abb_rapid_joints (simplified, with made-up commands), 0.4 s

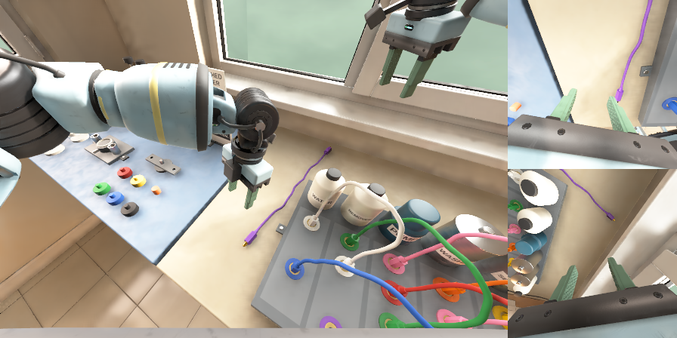R joints 149 34 -95 66 -86 111 -70, 616 -315 285, 4 -20 -98, 98 17 0, 56. L joints 138 12 -104 95 -71 89 30, 459 34 83, -13 17 -98, -76 -65 -1, 56. Torso joints 299. Base. Head 0 48. Camera 226 0 438, 67 0 -74, 0 -100 0
T_ROB_R: MoveAbsJ [148.7,33.8,-94.7,66.3,-86.2,110.7,-69.8], v10, fine, tool0;
T_ROB_R: g_MoveTo 56.3;
T_ROB_L: MoveAbsJ [137.8,11.7,-104.3,94.8,-71.3,88.6,29.6], v10, fine, tool0;
T_ROB_L: g_MoveTo 56.3;
Set_torso [298.8];
Set_base [0.0,0.0,0.0];
Set_head [0.1,47.9];

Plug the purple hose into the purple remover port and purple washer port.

T_ROB_R: MoveAbsJ [146.0,29.5,-98.8,67.4,-95.8,104.2,-79.1], v150, fine, tool0;
T_ROB_L: MoveAbsJ [136.6,5.9,-105.5,90.1,-64.8,96.0,32.3], v80, fine, tool0;
